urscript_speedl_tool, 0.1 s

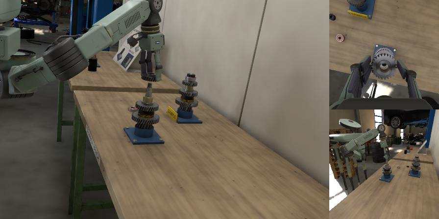R -9 251 1180, 17 98 11, 56 0 -83, 67. Base. Camera 496, 4 30 95, 99 -14 0

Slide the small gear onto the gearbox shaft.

speedl(in_tool([-0.005, 0.000, 0.030, 0.00, 0.00, 0.00]), a=5)
rq_move(140)
set_base([0.000, 0.000, 0.00])
